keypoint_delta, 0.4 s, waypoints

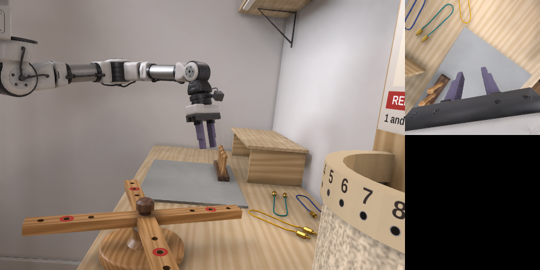R 32 175 908, 23 95 -19, -65 1 -76, 38. Base. Camera 331, 1 16 99, 100 -9 0

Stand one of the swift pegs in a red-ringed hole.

R508506545501497538549496514
